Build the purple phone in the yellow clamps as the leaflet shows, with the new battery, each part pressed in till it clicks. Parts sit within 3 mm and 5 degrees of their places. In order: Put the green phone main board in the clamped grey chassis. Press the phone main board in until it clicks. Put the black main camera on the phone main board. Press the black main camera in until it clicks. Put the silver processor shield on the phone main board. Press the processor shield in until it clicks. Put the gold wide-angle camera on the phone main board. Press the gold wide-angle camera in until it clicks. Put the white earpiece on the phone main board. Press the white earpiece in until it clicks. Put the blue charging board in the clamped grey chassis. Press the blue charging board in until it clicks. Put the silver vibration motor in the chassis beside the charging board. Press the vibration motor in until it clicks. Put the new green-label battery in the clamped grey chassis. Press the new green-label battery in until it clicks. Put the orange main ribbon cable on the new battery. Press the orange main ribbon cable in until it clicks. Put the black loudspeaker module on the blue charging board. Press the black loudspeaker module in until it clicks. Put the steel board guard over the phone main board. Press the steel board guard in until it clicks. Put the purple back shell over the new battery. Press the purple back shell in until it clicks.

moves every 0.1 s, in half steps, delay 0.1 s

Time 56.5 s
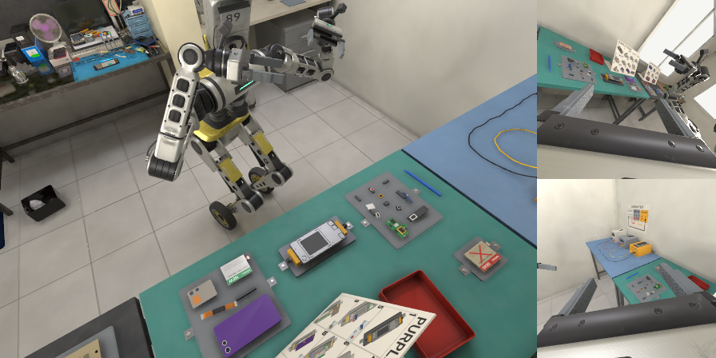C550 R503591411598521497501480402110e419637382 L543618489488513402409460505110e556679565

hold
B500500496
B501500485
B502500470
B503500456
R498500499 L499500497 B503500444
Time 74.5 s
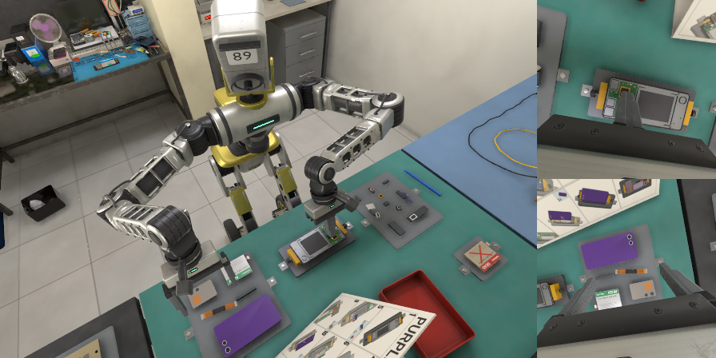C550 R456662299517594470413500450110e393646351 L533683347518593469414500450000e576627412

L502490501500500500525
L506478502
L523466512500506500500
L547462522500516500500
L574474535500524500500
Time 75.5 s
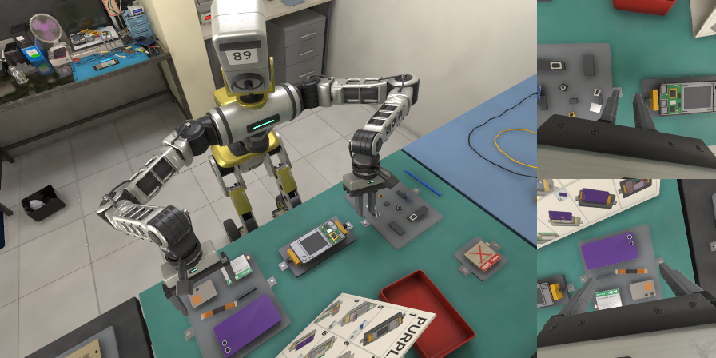C550 R456662299518594470413500450110e393645351 L561675360508594466403500477025e596628439

L605502550503532499500
L597506547502530501500
L573516537500524500500
L546522524501516498500
L522518509
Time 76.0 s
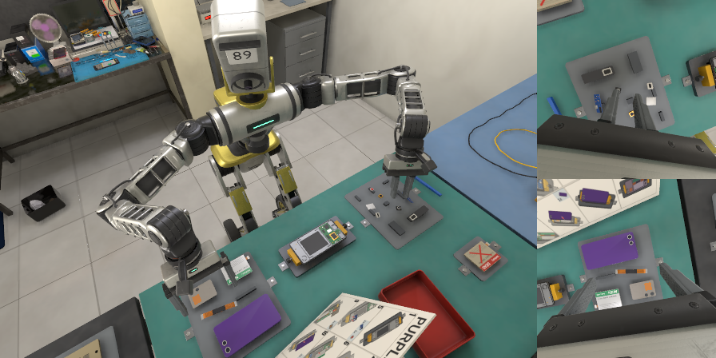C550 R456662299517594470413500450110e393645351 L587677373498594466400500505025e603635462

L507512503
L500506500
L498502499500500500500
hold
hold
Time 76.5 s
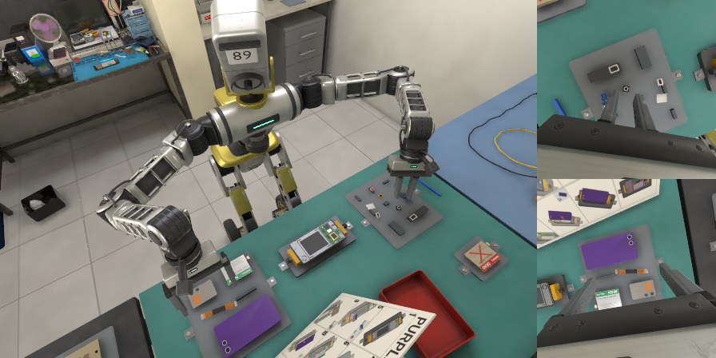C550 R456662299517594470413500450110e393645351 L590680374497594466400500508025e603636463

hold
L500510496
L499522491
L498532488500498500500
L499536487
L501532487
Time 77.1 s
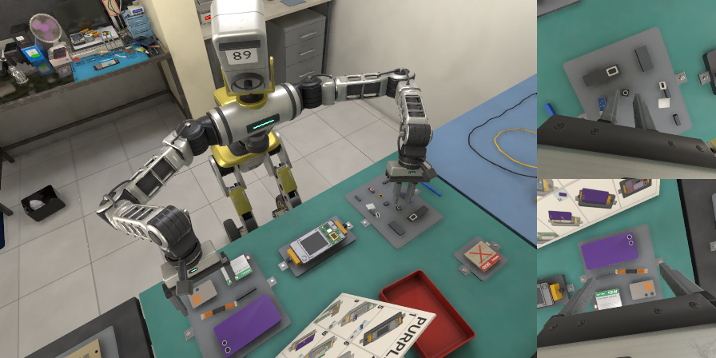C550 R456662299517594470413500450110e393645351 L590684372498594466400500508025e603638462

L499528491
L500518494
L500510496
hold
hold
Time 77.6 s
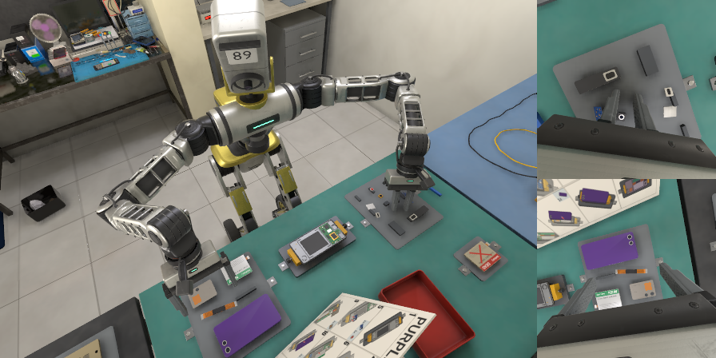C550 R456662299517594470413500450110e393645351 L590690370498594466400500508025e603640460

hold
L502486505e500488506
L502470512
L500460515
L500460515
L500468511
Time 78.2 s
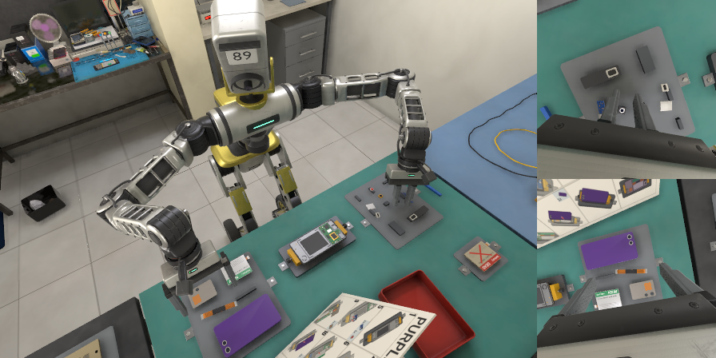C550 R456662299517594470413500450110e393646351 L590685372498594466400500507025e603637462

L501478509
L500488504
hold
hold
L500500504
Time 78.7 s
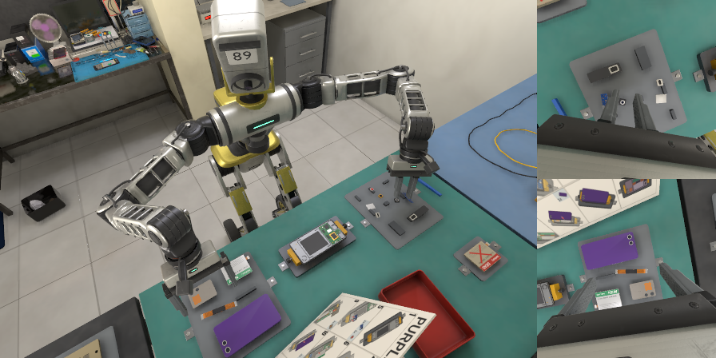C550 R456662299517594470413500450110e393646351 L590680374498594466400500508025e603636463

L501500513500498500500
L503500525502496501500
L505500535502496501500
L503500529
L501500518500498500500
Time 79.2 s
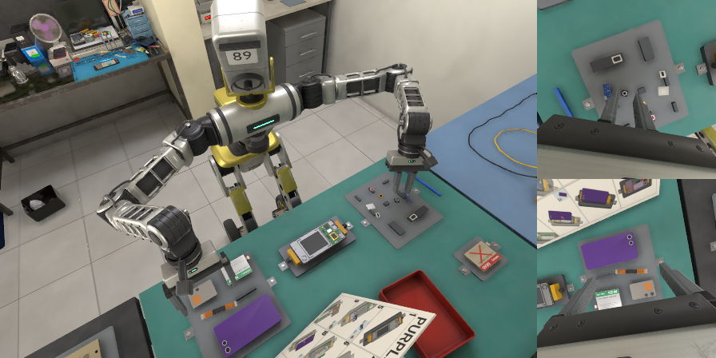C550 R456662299517594470413500450110e393646351 L591680380498594467400500505025e603637468

L501502509
hold
L500500500
hold
hold
L500510496
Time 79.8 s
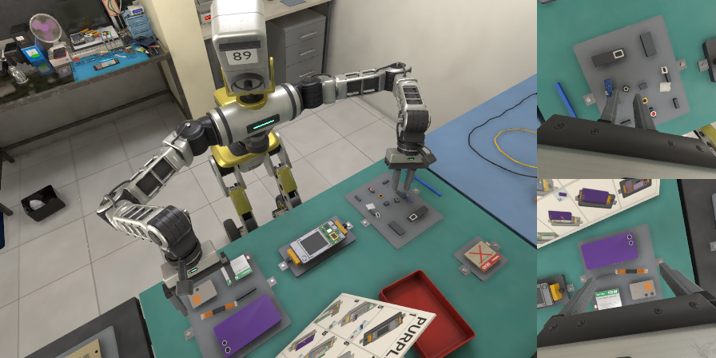C550 R456662299517594470413500450110e393646351 L591680381498594467400500505025e603637470

L499522491500502500500
L499532487502504501500
L500536485
L501532487500502500500
L499526491
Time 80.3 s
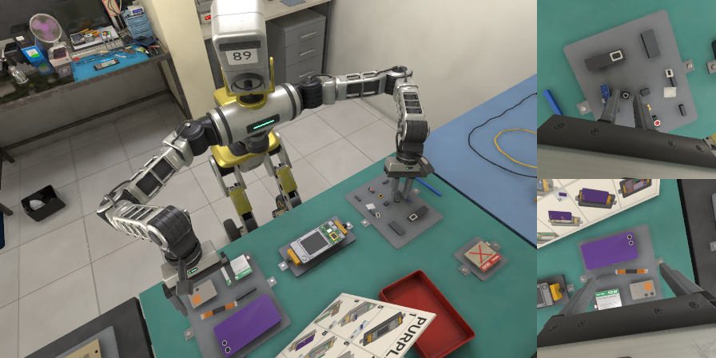C550 R456662299517594470413500450110e393646351 L591686379498595468400500506025e603639468

L499518493
L500512496
hold
hold
hold
L500500500500500500485
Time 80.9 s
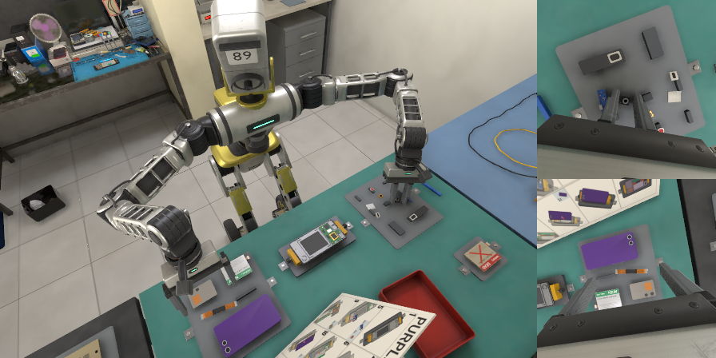C550 R456662299517594470413500450110e393646351 L591691377497594467400500507025e603640466

hold
hold
hold
L500500500500500500497
L500500500500500500506
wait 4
L500490500
L496474498
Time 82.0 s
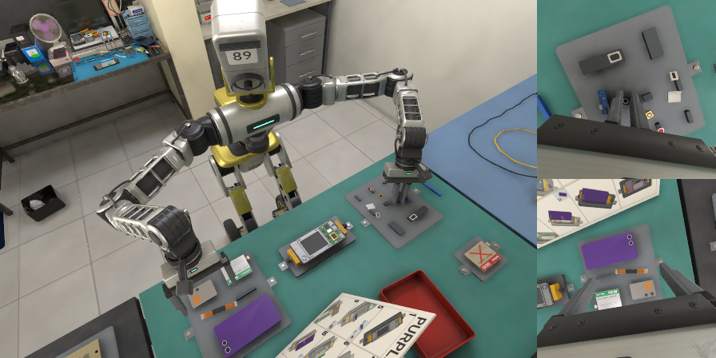C550 R456662299517594470413500450110e393646351 L591690377497595467400500507013e603640466

L480454492500494500500
L458442482500486500500e497470475
L430452471501478498500
L408470462501472498500
L394488458500468500500
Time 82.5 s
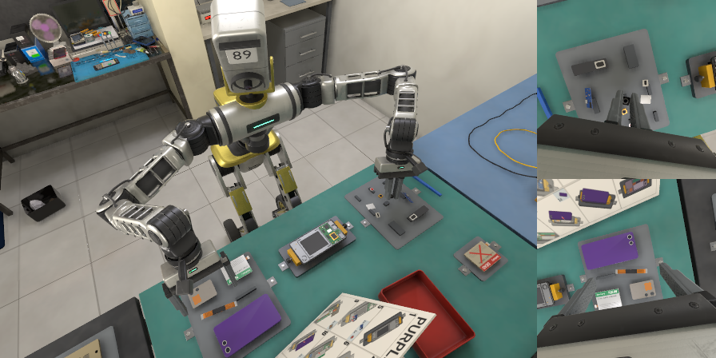C550 R456662299517594470413500450110e393645351 L579679372502595468400500494013e602634460

L392496457499466502500
L392500457499466502500e460470399
L392500457500466500500e448468396
L396502459500468500500e440478399
L403506462499470502500e435484410
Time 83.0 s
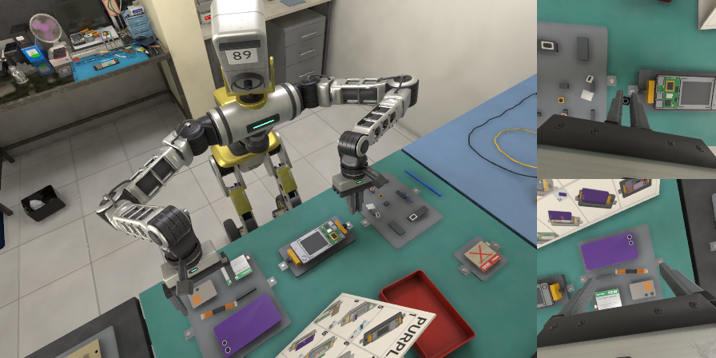C550 R456662299517594470413500450110e393645351 L549677360513595470407501463013e593626433

L429514473499476502500
L458518482500486500500
L480516492
L494510498
L500504500
